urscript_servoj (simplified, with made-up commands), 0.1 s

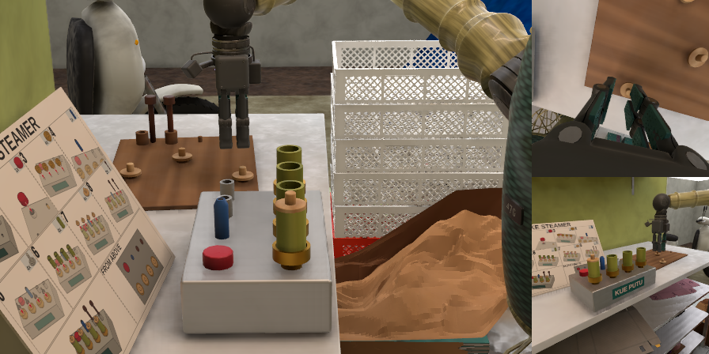R joints 144 68 46 125 -71 -86 54, 562 -356 104, 0 1 -100, -10 -100 -1, 28. Torso joints 466. Camera 732 1112 581, -14 -92 -35, -99 16 -2
servoj([2.5162, 1.1856, 0.7966, 2.1771, -1.2356, -1.4991, 0.9484])
rq_move(192)
set_torso([0.466])

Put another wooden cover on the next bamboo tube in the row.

servoj([2.5145, 1.2251, 0.7622, 2.1769, -1.2854, -1.5025, 0.9183])
